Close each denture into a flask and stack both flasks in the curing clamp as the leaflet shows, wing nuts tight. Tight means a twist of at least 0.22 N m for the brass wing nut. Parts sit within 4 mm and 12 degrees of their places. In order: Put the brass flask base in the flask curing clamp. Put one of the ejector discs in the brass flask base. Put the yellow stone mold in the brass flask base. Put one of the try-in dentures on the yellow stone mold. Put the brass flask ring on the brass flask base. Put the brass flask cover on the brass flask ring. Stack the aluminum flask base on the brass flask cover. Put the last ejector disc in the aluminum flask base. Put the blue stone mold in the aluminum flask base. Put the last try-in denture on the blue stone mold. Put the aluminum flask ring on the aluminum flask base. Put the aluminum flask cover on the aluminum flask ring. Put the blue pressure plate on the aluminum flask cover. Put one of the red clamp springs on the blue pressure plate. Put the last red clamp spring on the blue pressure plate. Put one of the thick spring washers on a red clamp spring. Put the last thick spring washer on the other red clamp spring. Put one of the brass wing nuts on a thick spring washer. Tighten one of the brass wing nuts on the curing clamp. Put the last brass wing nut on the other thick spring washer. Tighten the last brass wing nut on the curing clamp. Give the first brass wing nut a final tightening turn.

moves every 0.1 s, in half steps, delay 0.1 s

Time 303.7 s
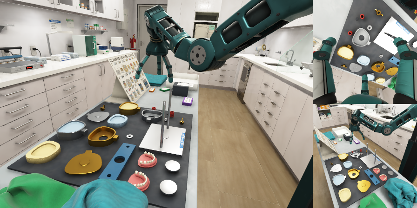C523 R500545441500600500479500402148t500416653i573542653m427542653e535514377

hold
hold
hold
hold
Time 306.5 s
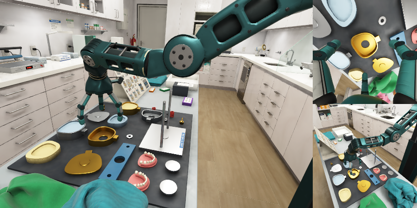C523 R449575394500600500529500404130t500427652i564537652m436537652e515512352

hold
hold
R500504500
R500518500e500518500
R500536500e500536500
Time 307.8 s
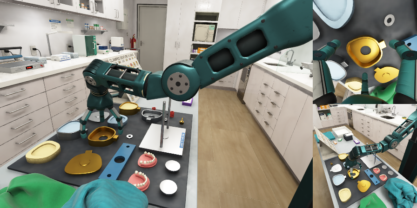C523 R449589394500600500529500404130t500426652i564537652m436537652e515527352

hold
hold
R499504498
R499508498
R499510498
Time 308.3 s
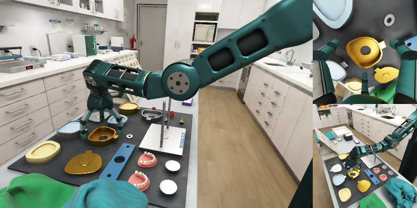C523 R449589394500600500529500404130t500426652i564537652m436537652e515527352

R499512498
R500512497
R502512499
R500510500
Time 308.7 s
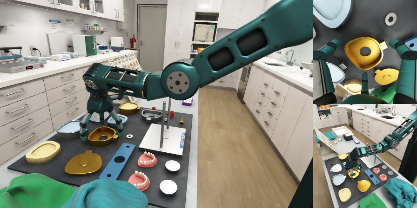C523 R449592394500600500529500404130t500426652i564537652m436537652e515526352

R500510500
R499512498
R500512500
R500510500
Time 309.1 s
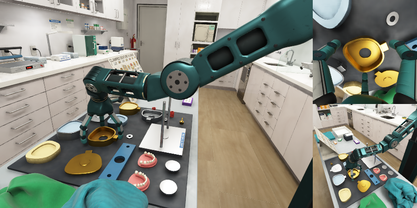C523 R449594394500600500529500404130t500426652i564537652m436537652e515526352

R500510500
R500512500
R500512500
R500512500
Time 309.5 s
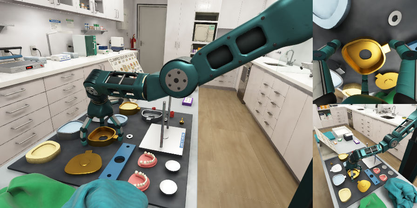C523 R449596394500600500529500404130t500426652i564537652m436537652e514525353

R502512499
R500510500
R502514499
R500500500
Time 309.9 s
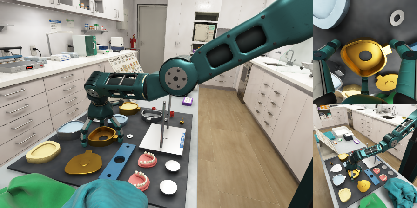C523 R449598394500600500529500404130t500426652i564537652m437537652e514524353

hold
hold
hold
hold
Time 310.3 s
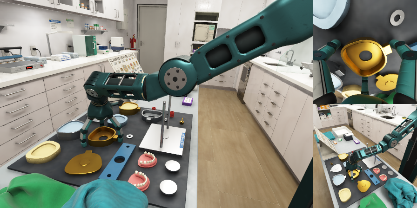C523 R449598394500600500529500404131t500426652i564537652m436537652e514524353

hold
R500496500t500507500i496498500m504498500
R500494500t500508500i495497500m505497500
R500494500i495497500m505497500
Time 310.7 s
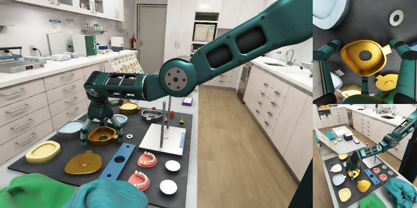C523 R449597394500600500529500404126t500430652i562536652m438536652e514525353

Rt500502500i499500500m505497500
Rm505497500
Rm505497500
Rt500502500m505497500
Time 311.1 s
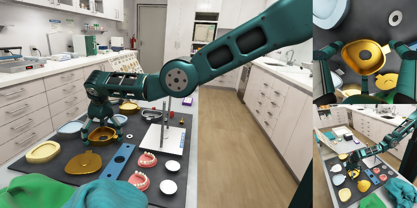C523 R449597394500600500529500404118t500434652i561535652m444532652e514525353

Rt500503500m505497500
Rt500503500m501500500
Rt500503500
Rt500500501
Rt500511501i481489502m519489500
Rt500525498i463479498m537479494
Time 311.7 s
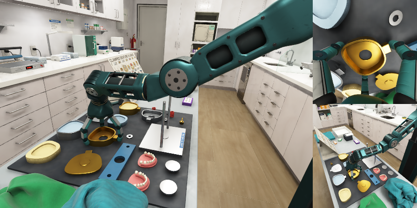C523 R449597394500600500529500404115t500436652i562536652m445532652e514525353

R503492500500502500500t500537494i450471491m549472486
R508480501500506503500
R524464504500510503500
R544450504501514502500
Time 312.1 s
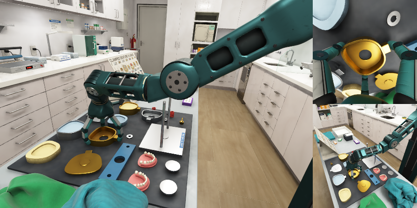C523 R450596394500600500527500404110t500439653i559534653m447530652e516527352

R566440504500516500500
R582438504499518498500
R590442508496518498500
R594450510495518497500
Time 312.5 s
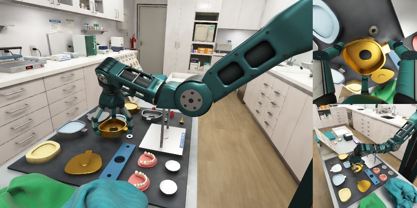C523 R462585395499600500516500401110t500439653i559534653m447530652e525537351

R597454513496518495500
R598460515498518494500
R594470513501516494500
R587482508503514498500
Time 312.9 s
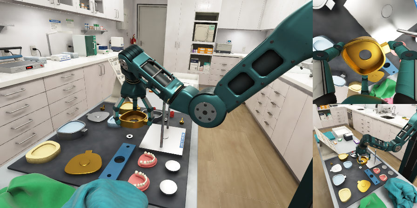C523 R482577397501600497503497400110t500439653i559534653m447530652e535544351

R576496504503506500500
R566508504501498502500
R555518502501490504500
R550526502501482504500
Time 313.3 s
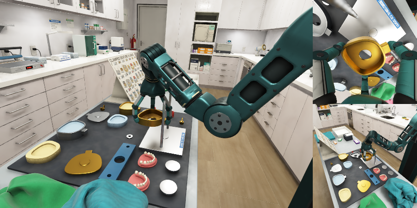C523 R498576399500600499499499400110t500439653i559534653m447530652e546550349

R543532499500474503500
R538534496500470500500
R529532495502472499500
R520526497502476496500
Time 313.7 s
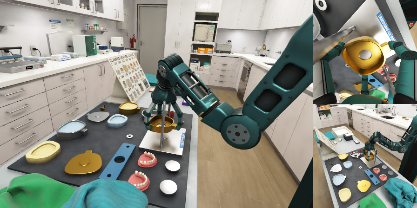C523 R508583399498600498515499401110t500439653i559534653m447530652e557554344

R512516499502484496500
R506510498502490499500
hold
R502498499502498499500
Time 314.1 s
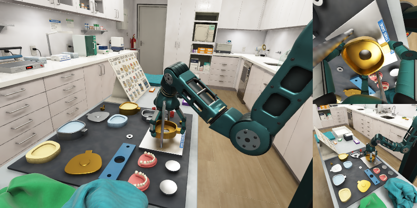C523 R510588398500600500528500404110t500439653i559534653m447530652e561556341

hold
R502494499500500500500
hold
hold
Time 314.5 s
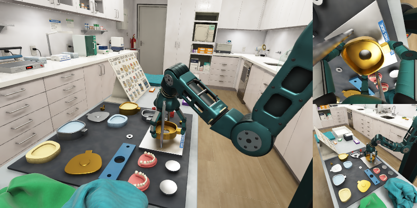C523 R511588398501600500529500404110t500439653i559534653m447530652e561556341

R500496500
R500500497
R499502496498502501500
R500506497
R500504500
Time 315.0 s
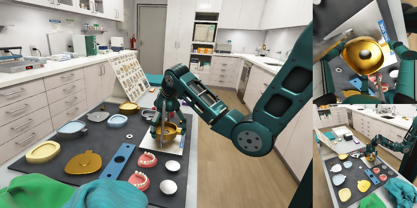C523 R511589398501600499528499404110t500439653i559534653m447530652e562556341

R502504499
R502504499
R502506499
R500506500
